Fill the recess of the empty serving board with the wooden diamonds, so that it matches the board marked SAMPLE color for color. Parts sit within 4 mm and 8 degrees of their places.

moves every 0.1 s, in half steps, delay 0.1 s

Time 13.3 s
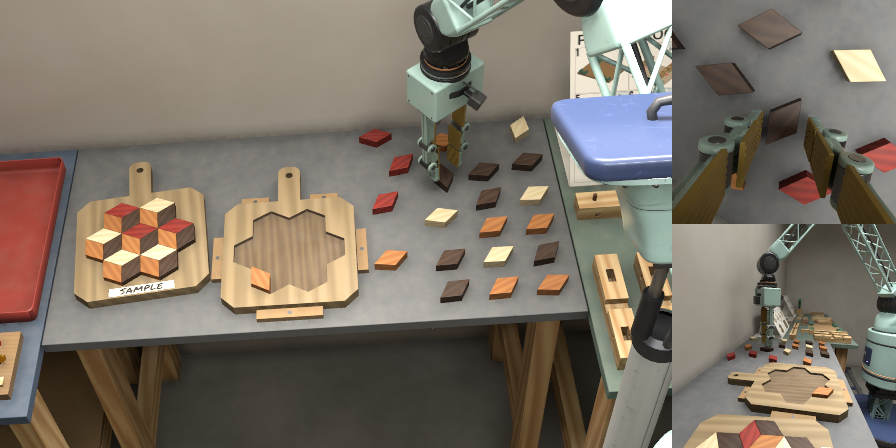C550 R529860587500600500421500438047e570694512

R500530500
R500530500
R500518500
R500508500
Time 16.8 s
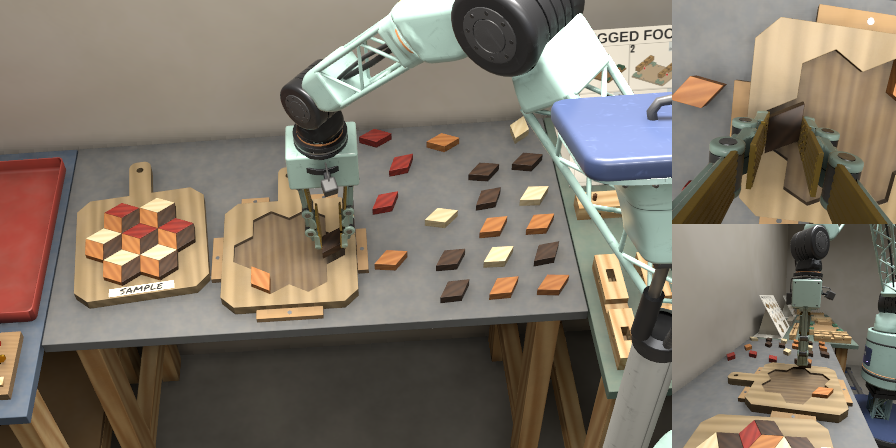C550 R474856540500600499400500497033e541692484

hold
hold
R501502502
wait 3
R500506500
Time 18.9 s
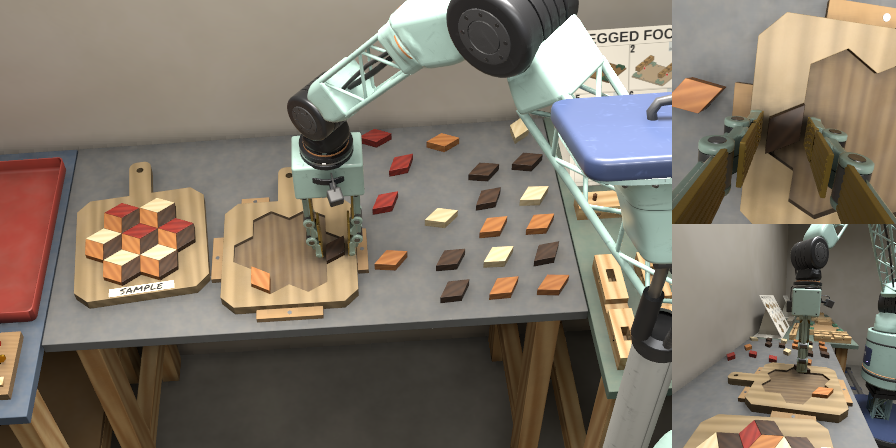C550 R476862540499600500400499497047e540693486

R533460541499512498500
R546476561500522500500
R559490578500528500500
R561498582500528500500
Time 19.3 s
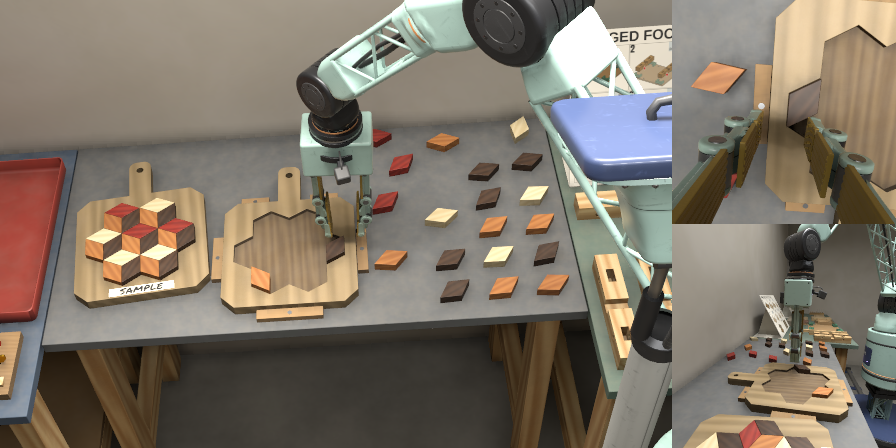C550 R482856549500600500400500505047e545691488

R563512584500528500500
R559520574502528499500
R547522560502524499500
R534520542503516498500
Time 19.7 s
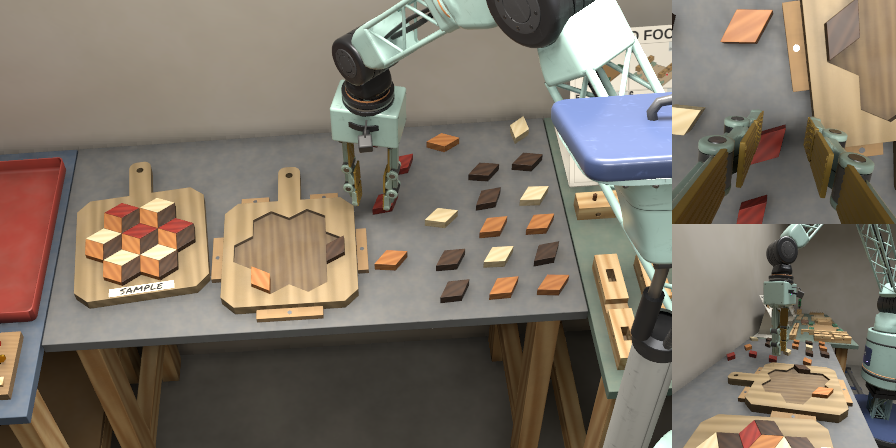C550 R497858567499600499404500529047e554695501

R517514523503508498500
R504506507
hold
hold
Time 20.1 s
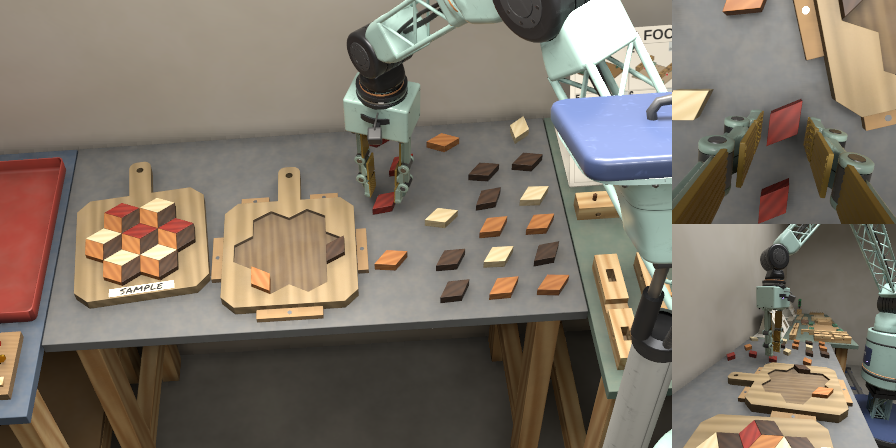C550 R500860572499600499406500534047e554696503

R500500500
hold
R500508500
R498524501500498500500
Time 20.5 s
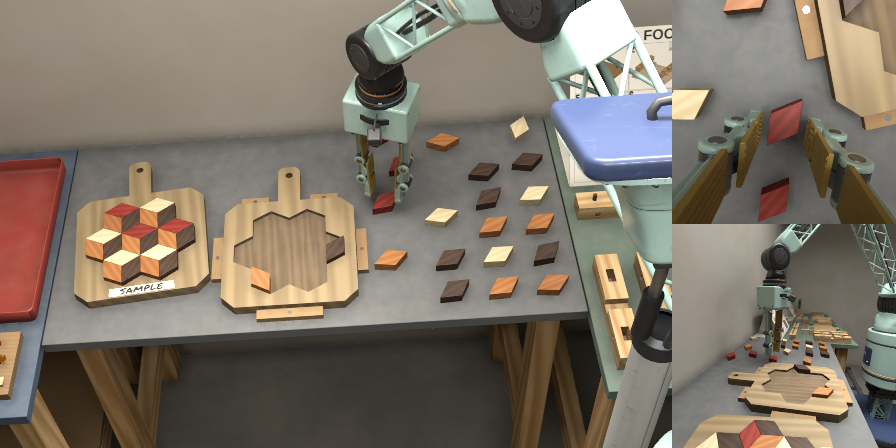C550 R500860572500600500406500534047e554696503

R498532501500496500500
R500524500
R502512499
hold
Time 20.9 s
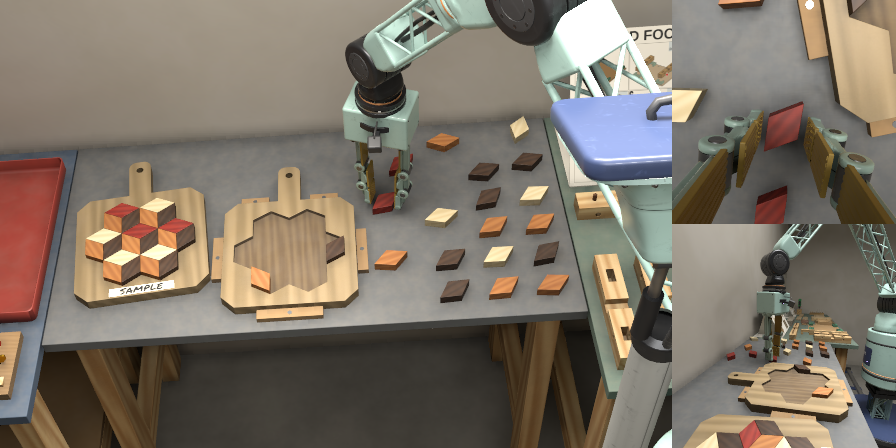C550 R500865572500600500405500532047e552699505

hold
hold
R500500500500500500478
hold
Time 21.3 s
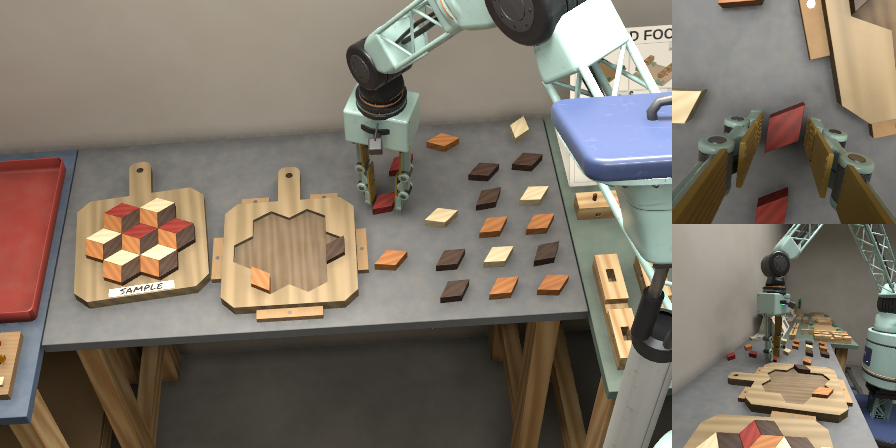C550 R500866572500600500405500532047e552699505

hold
hold
hold
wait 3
R500476500
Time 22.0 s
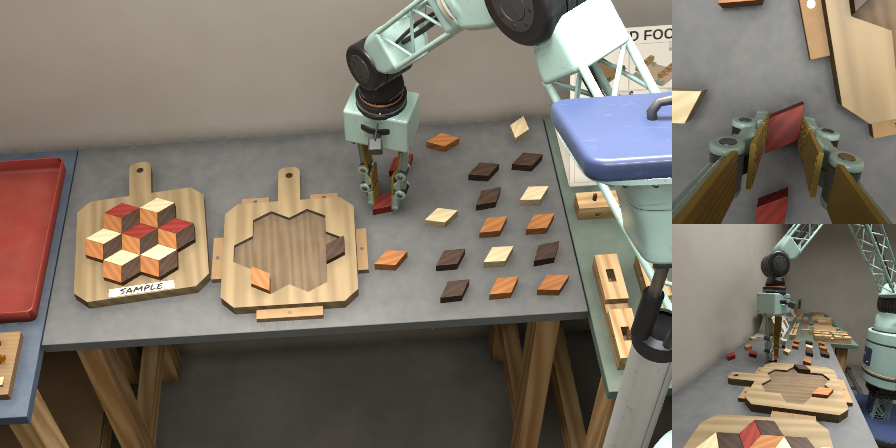C550 R500866572500600500405500532033e552699505

R494454499500502500500
R471444495500514500500
R441454490499528498500
R417468484499532498500
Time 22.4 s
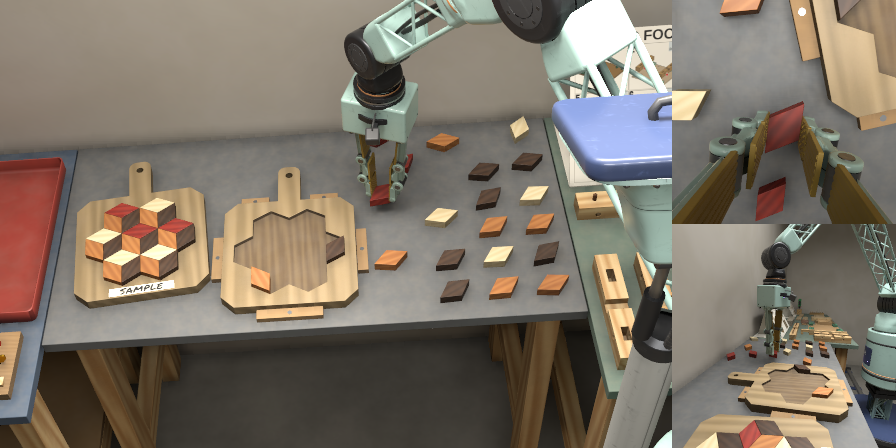C550 R496857571499600500408499539033e552696501

R404482480500532500500
R400494481501534502500
R400500481501534502500
R400502481499532503500
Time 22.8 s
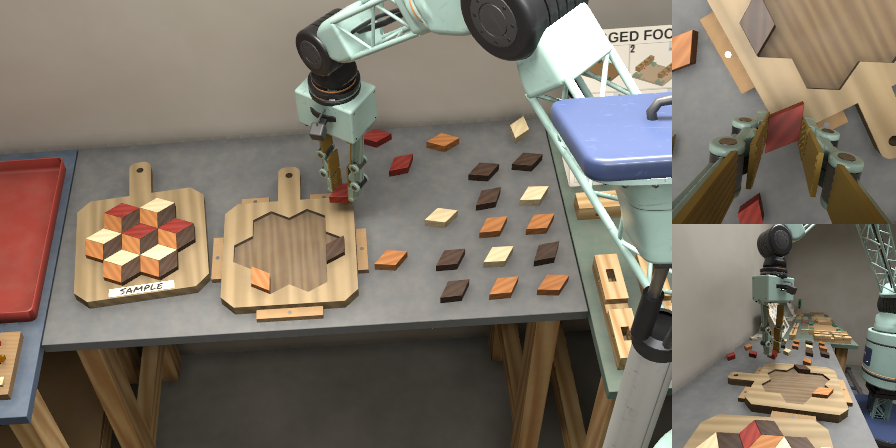C550 R478853567501600500419501558033e543699498

R399504479499532503500
R404508480500532504500
R411512483502532503500
R429514486502526503500
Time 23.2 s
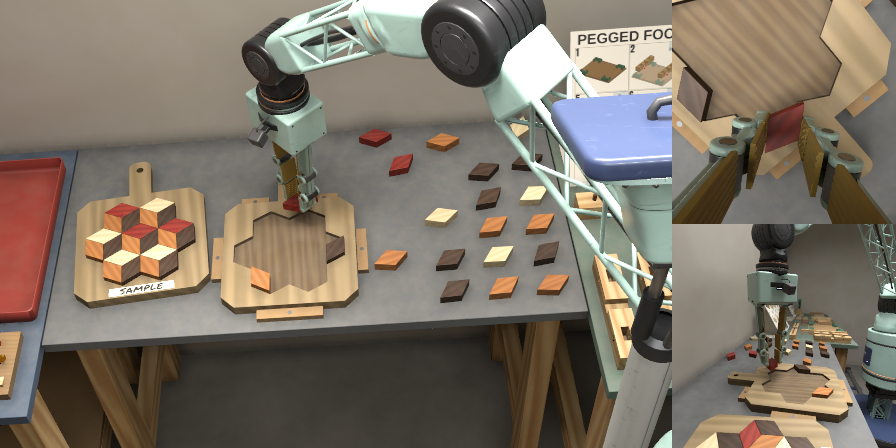C550 R455854562502600500438501578033e528710496

R447514491500518504500
R473510496500510504500
R492502498
hold
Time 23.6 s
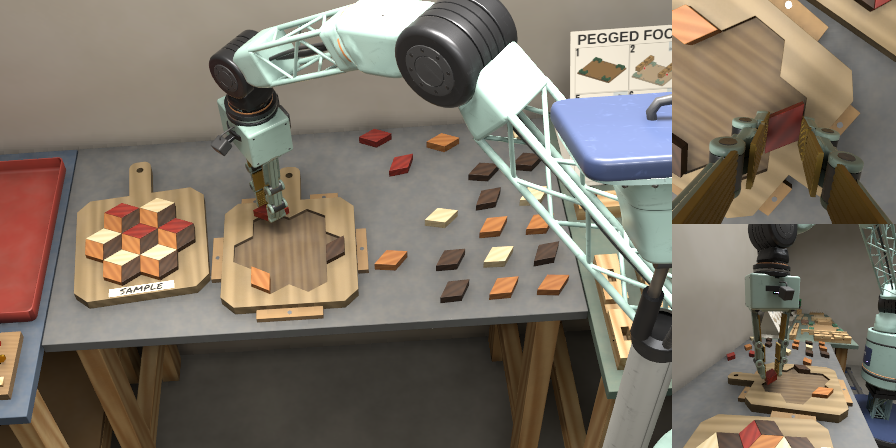C550 R445856561501600500448501585033e524714495

hold
R501508502
R498516501
R498524501
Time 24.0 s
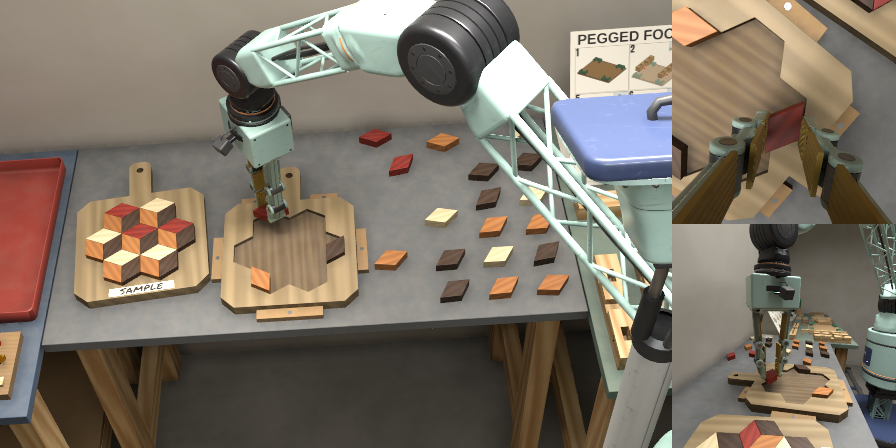C550 R446857561500600500448500585033e524714496

R498526501
R499520506
R496512509500500500513
hold
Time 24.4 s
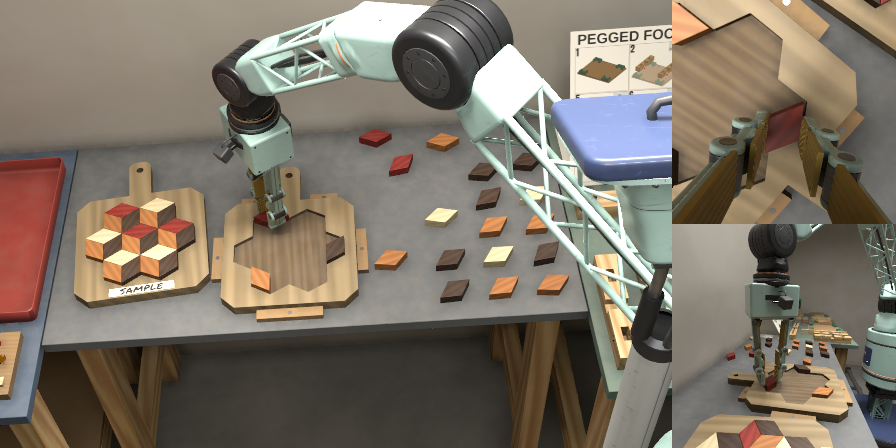C550 R445862561500600500448500585033e523716497

hold
R500500500
hold
hold
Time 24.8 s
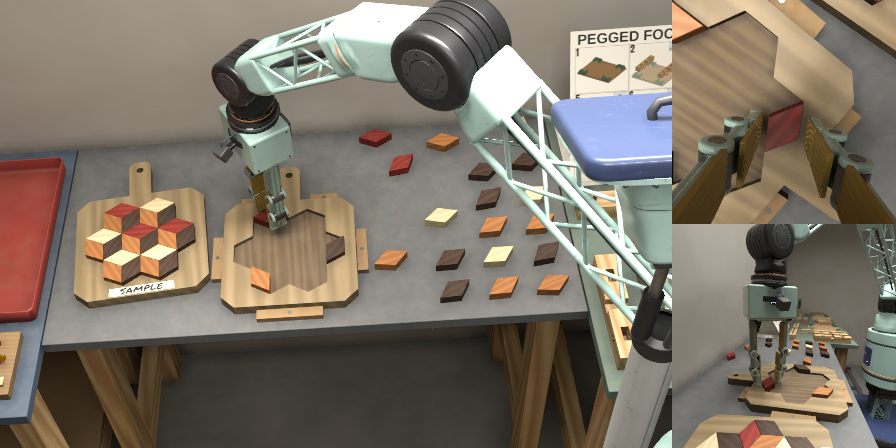C550 R445862562500600500448500585047e523717497

hold
R500486500
R503472501500496500500
R518468510500484500500
R534478521500470500500
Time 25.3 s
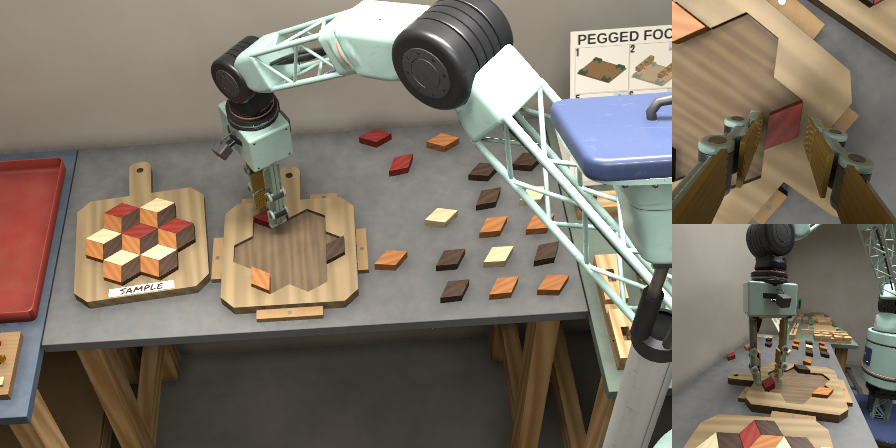C550 R445859562500600500447500585047e524715497

R548488527500464500500
R550488527500464500500
R554492530499464498500
R554496530499464498500
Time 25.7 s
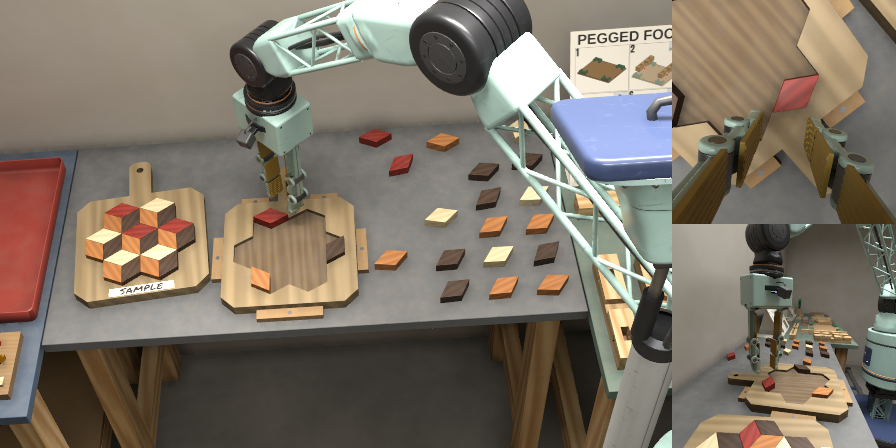C550 R454855567499600500428499569047e530711499

R554500530499464498500
R553498528500464500500
R553500531502464499500
R554500530501464497500
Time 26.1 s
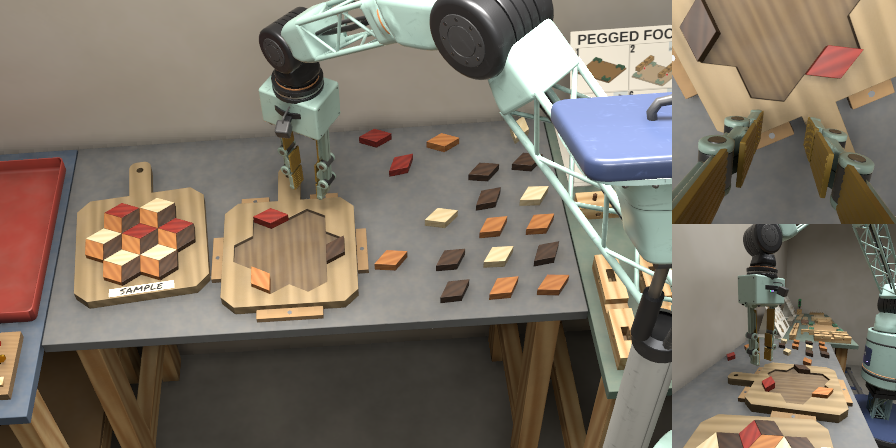C550 R466855574499600500412499547047e537708502

R554502530501464497500
R554500530499464498500
R554498530502464499500
R554500530503464498500
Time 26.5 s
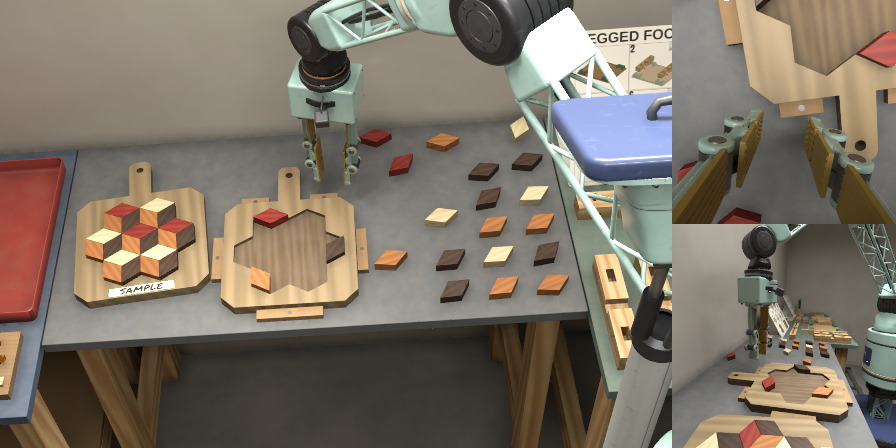C550 R479855581499600500401500517047e545705507

R553500528504462500500
R554500530504464500500
R554500530504464500500
R553500528506464498500
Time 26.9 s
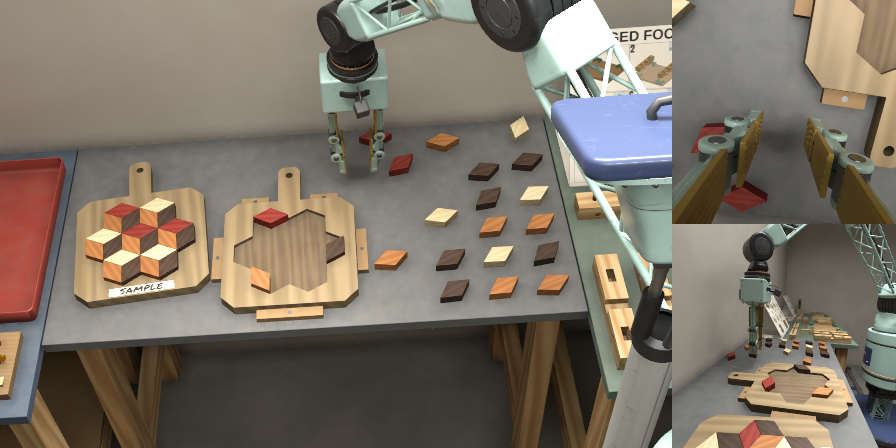C550 R489855586499600502400499492047e550703508

R553500528506464498500
R554498530504464500500
R554500530504464500500
R556500528504464500500
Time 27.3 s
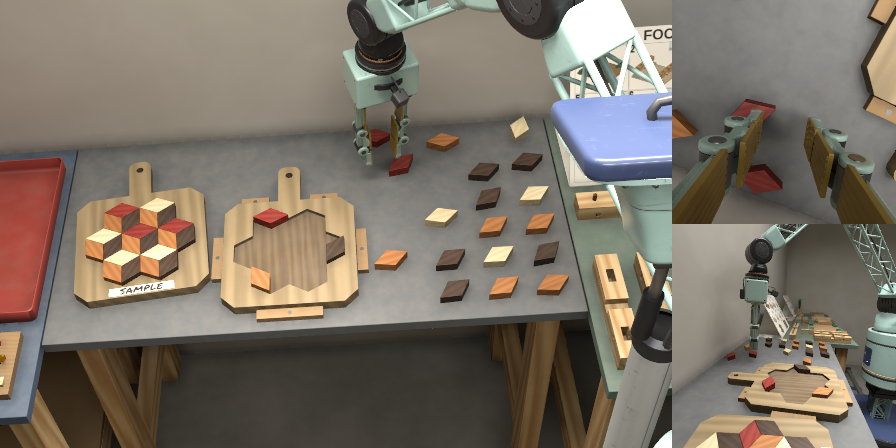C550 R500855593497600505406499465047e557700510

R553498528504464500500
R556500528503464501500
R554502530504464502500
R555502531504464502500
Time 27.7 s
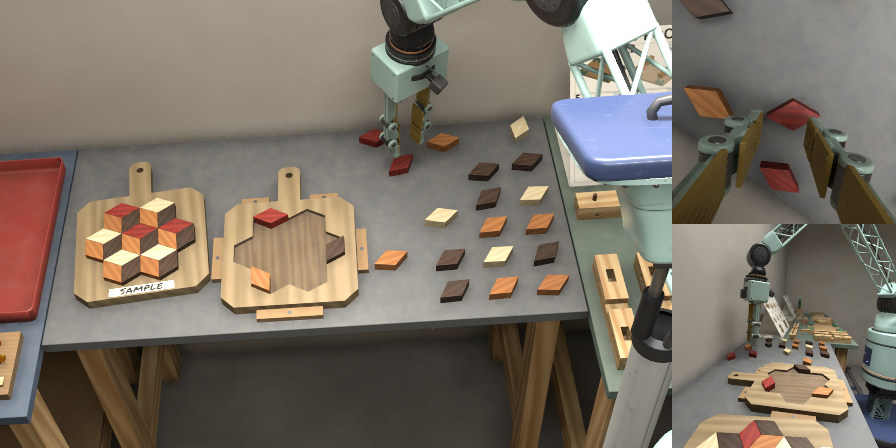C550 R514855600494600507422500438047e567698514

R553506528504464502500
R553510528504464502500
R550514527503464501500
R547514525500464500500
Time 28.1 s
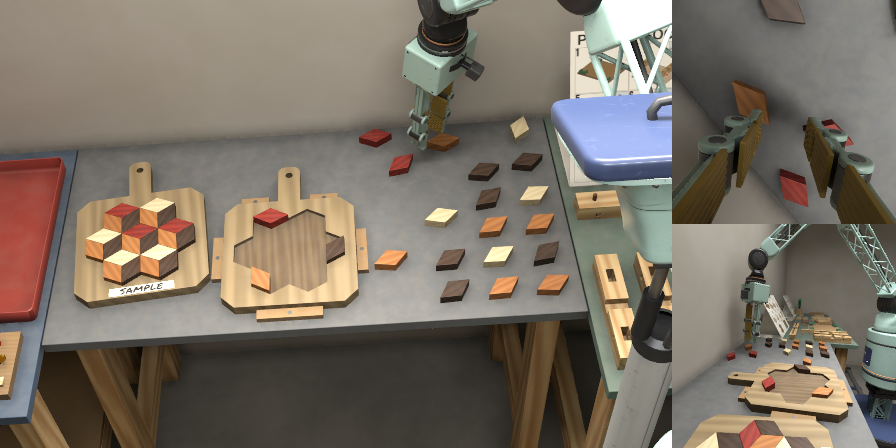C550 R525857606490599507442500419047e575698518

R537514521499472498500
R529512515502480499500
R514508508502490499500
hold
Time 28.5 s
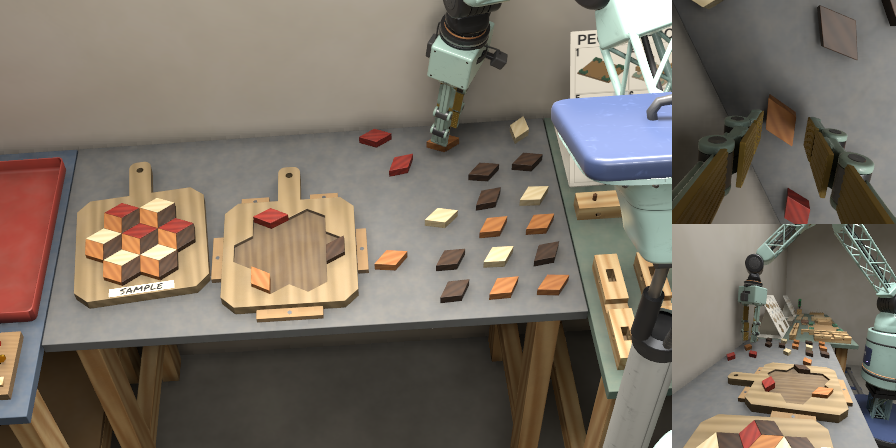C550 R533859610489599505459500409047e578701522

hold
hold
R500518500
R500534500500498500500
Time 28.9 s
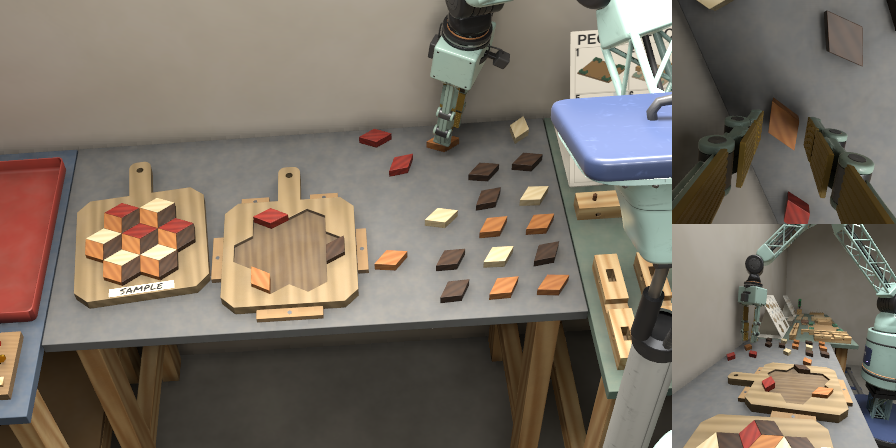C550 R533860610489599505459500409047e578701523

R500536500
R500520500
R500508500
hold
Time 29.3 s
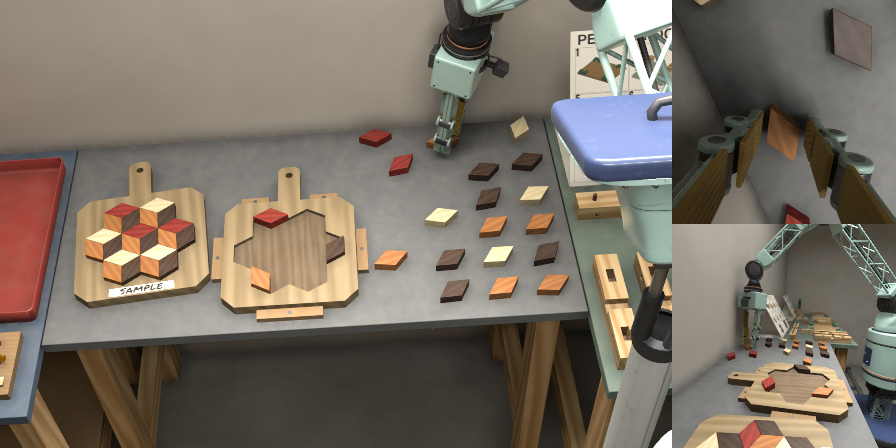C550 R533866611489599505459500409047e577704525

hold
R500500500500500500478
hold
hold
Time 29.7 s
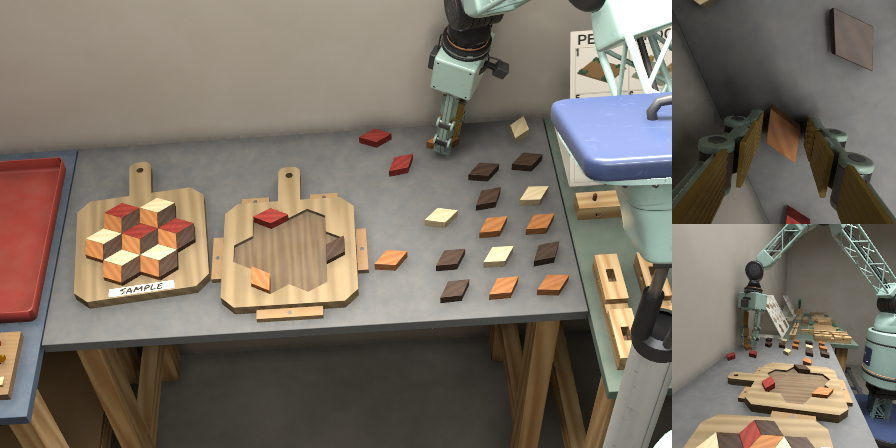C550 R533866610489599505459500409046e577704525

hold
hold
hold
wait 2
R499476498
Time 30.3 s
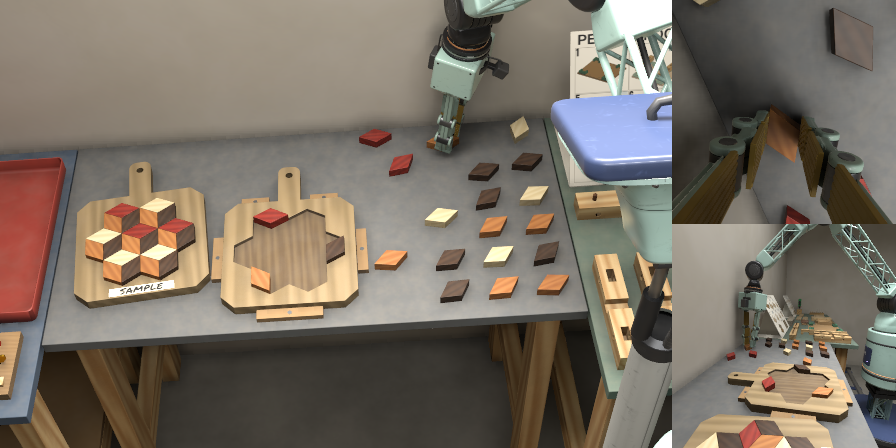C550 R533866610489599505459500409033e577704525

R492452495500502500500
R471442480500514500500
R444452464499526498500
R423468449499530498500
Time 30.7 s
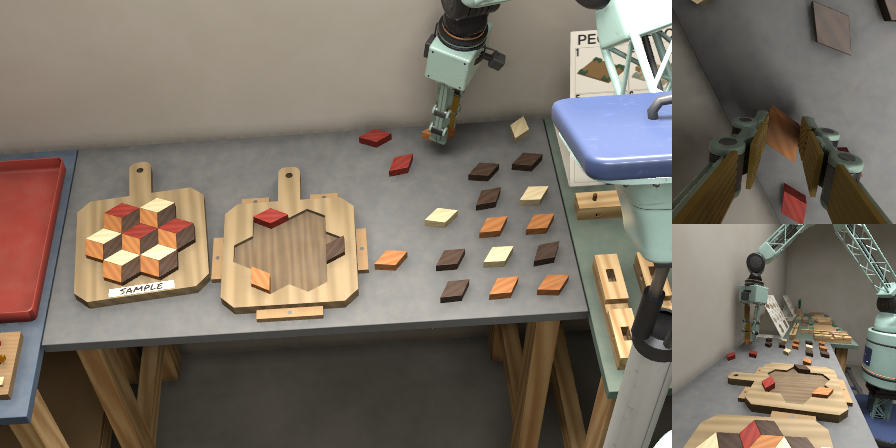C550 R527856606489599506450500413033e575698518

R411482443499530498500
R405496440500530500500
R406500439498530501500
R406500439499530503500
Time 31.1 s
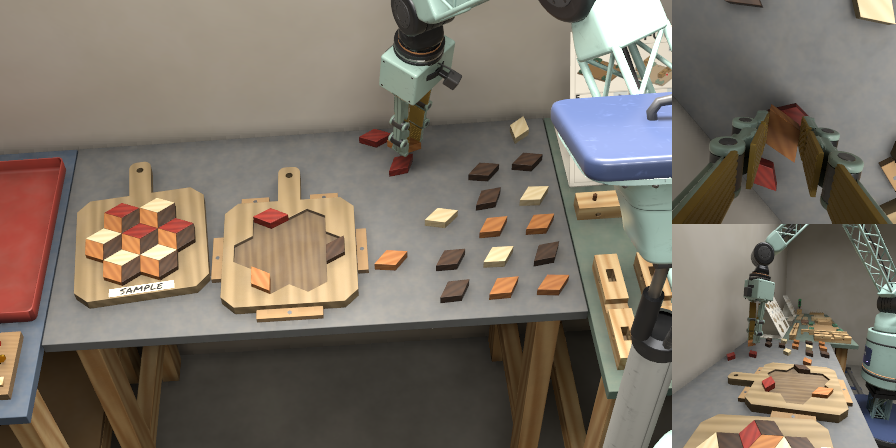C550 R507853594492599509432501427033e563695509

R406500439499532503500
R406500439499532503500
R408502440498530501500
R408500440498530501500
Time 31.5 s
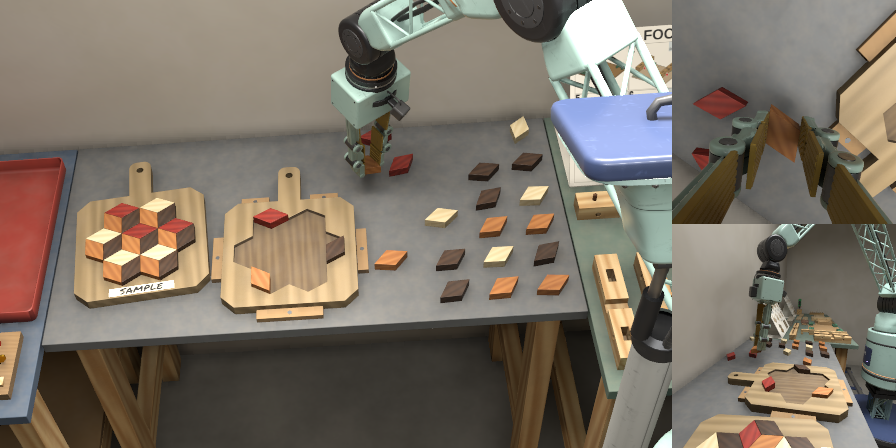C550 R487853580495599511416501445033e551696500

R405500440499530503500
R405500440499530503500
R408500440499530503500
R408500440499530503500
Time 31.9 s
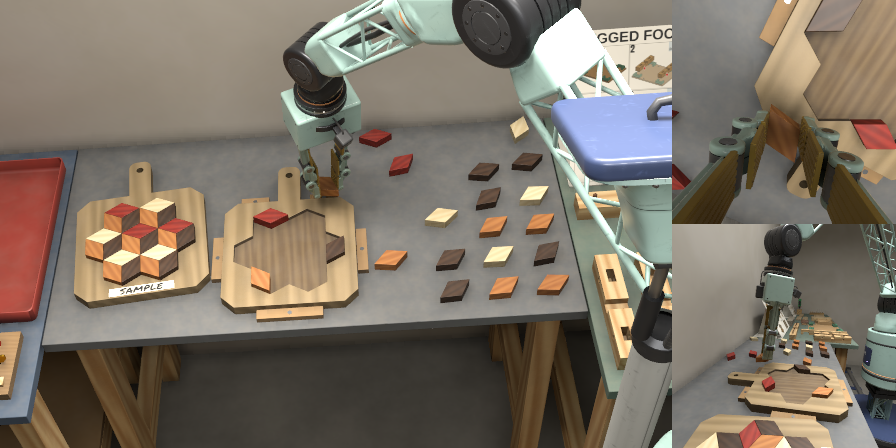C550 R467853567497599512406501466033e539699493

R408502440499530503500
R410508444499530503500
R417512448499530503500
R434514456499524503500
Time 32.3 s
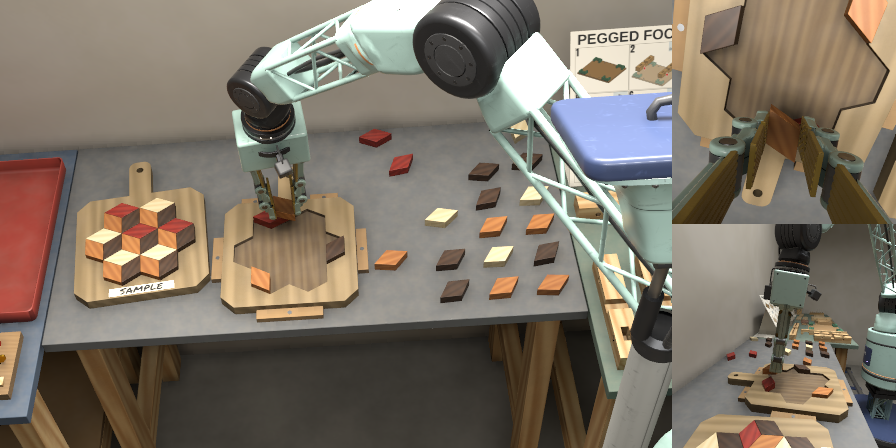C550 R448854555500599513401501489033e527704486

R452514469499516503500
R473506484498508504500
R492502495
R502502499499500503500
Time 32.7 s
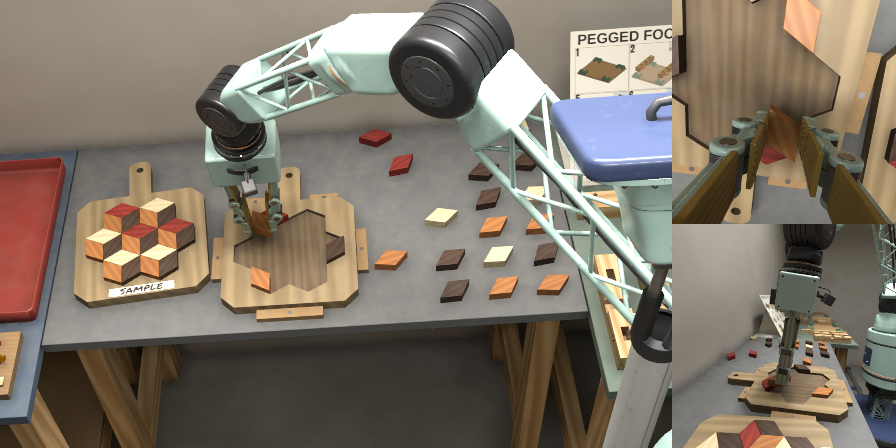C550 R441856550500599512400501497033e522707484

hold
hold
R501506502
R500514500
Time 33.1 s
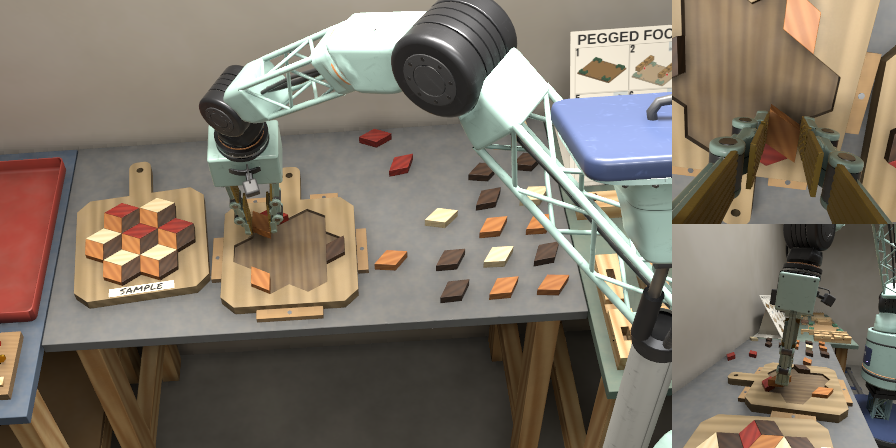C550 R442857550499599512400500497033e522707484

R500524500
R498528501
R495520508
R493510511500500500513
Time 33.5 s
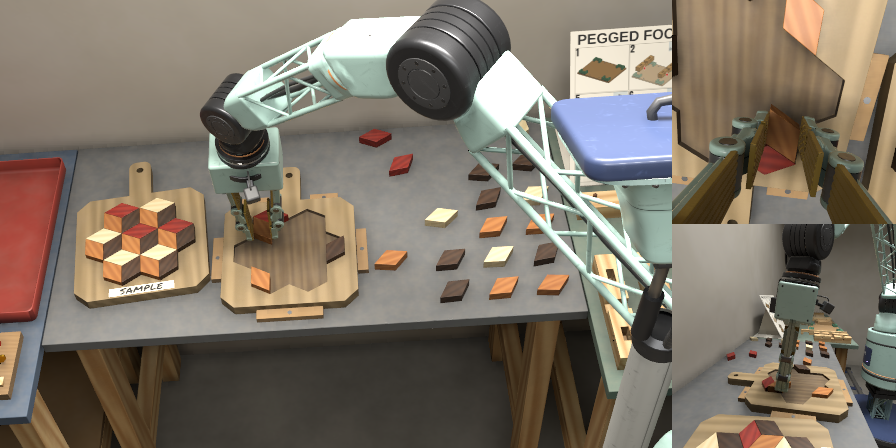C550 R441862551500599512400500497033e521709485

hold
R499502503
hold
hold
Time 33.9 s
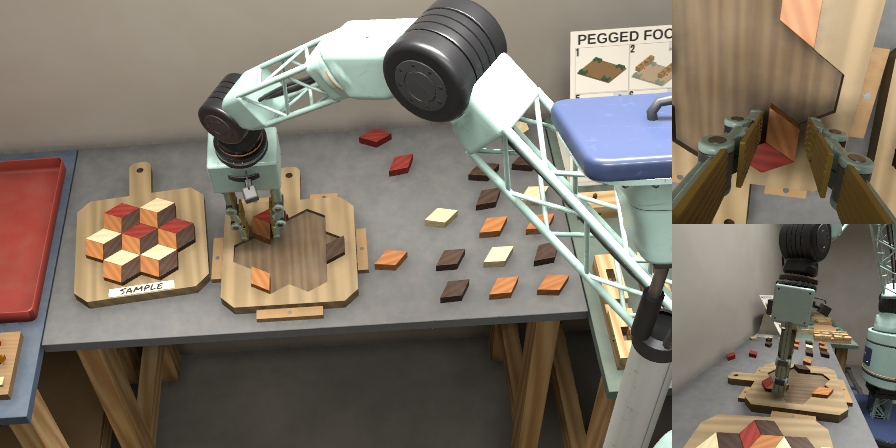C550 R441862552500599512400500497047e520711486

hold
R508482502
R523466502500502500500
R550462504496512500500
R575474507491522501500
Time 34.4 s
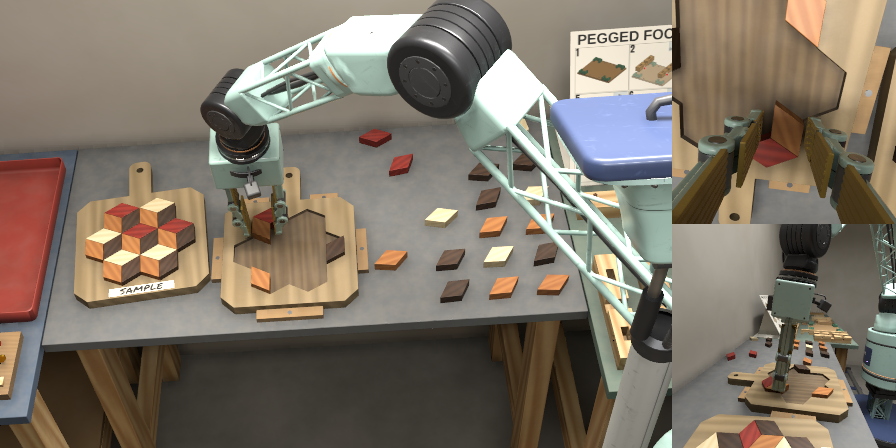C550 R443859552500599512400500497047e522708485

R594488509488526500500
R604494510487528501500
R606500511487528501500
R608498510488528500500
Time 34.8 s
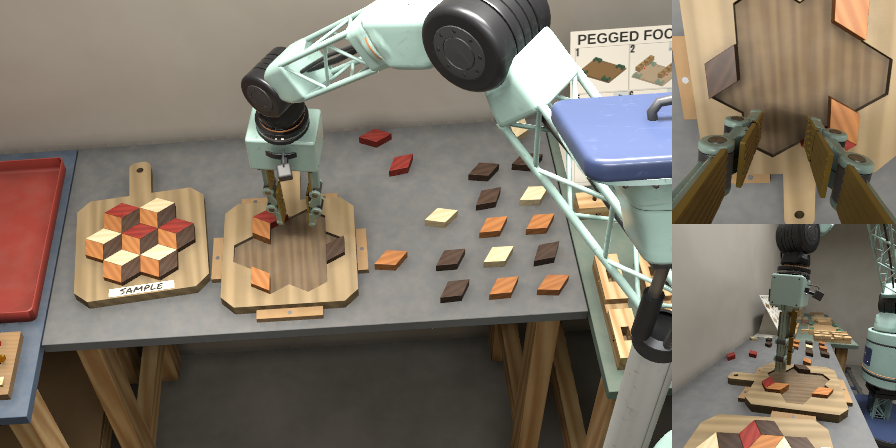C550 R464855554499600505402498518047e538698490

R607498508492528498500
R608500510496528498500
R607500508498526497500
R606500506498526497500
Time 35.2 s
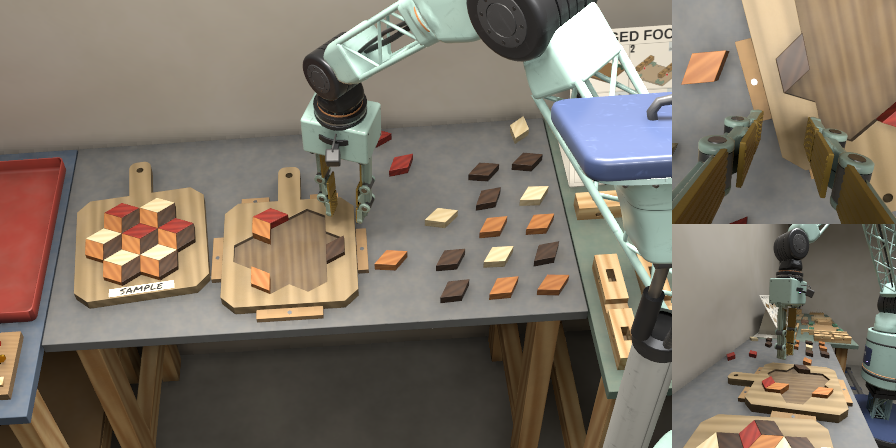C550 R485855556498600501407498536047e548692492

R607500508498528497500
R607504508500528496500
R600512508500526496500
R591518506500526496500
